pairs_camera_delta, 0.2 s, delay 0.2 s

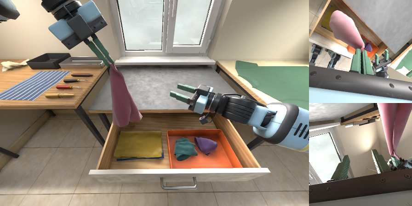R 91 -51 419, -81 -36 46, -58 55 -59, 55. L -142 -129 318, 37 58 72, 80 -60 7, 3. Base. Head 0 43. Camera 612, 0 -73 -68

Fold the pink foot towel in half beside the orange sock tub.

R: position x=+0 y=+0 z=+0 | L: position x=+0 y=-5 z=-5 rotation rx=-5.2 ry=-5.4 rz=-12.2 grip=-3 | base forward=+0 left=+0 turn_left=+0.0
